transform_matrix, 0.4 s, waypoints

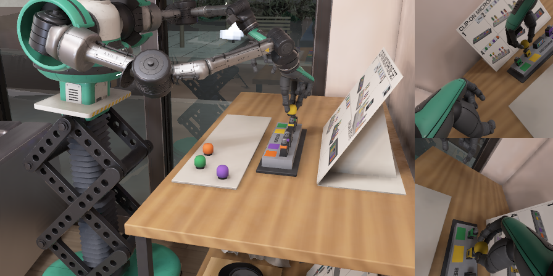R 630 20 969, -2 0 -100, 41 91 -1, 19, tips 15 29 124, 23 62 126, 7 65 125, -10 43 55, -22 42 51. L 514 256 1026, 0 0 -100, -98 17 0, 28, tips 15 -17 124, 15 -77 125, 7 -43 74, -10 -40 66, -22 -39 60. Base. Camera 742 -1196 1312, -27 90 -34, 96 28 -1
right matrix: -0.911 0.411 -0.017 0.630 0.411 0.911 0.001 0.020 0.016 -0.006 -1.000 0.969; gripper: 0.019; thumb: 0.015 0.029 0.124; index: 0.023 0.062 0.126; middle: 0.007 0.065 0.125; ring: -0.010 0.043 0.055; little: -0.022 0.042 0.051
left matrix: -0.174 -0.985 0.003 0.514 -0.985 0.174 -0.001 0.256 0.001 -0.003 -1.000 1.026; gripper: 0.028; thumb: 0.015 -0.017 0.124; index: 0.015 -0.077 0.125; middle: 0.007 -0.043 0.074; ring: -0.010 -0.040 0.066; little: -0.022 -0.039 0.060
base: 0.000 0.000 0.000

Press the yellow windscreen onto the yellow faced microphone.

right matrix: -0.911 0.412 -0.017 0.632 0.412 0.911 0.001 0.019 0.016 -0.006 -1.000 0.962; gripper: 0.004; thumb: 0.019 0.063 0.109; index: 0.020 0.043 0.118; middle: 0.005 0.046 0.116; little: -0.021 0.041 0.051
left matrix: -0.174 -0.985 0.004 0.514 -0.985 0.174 -0.001 0.256 0.001 -0.004 -1.000 1.026; little: -0.021 -0.039 0.059
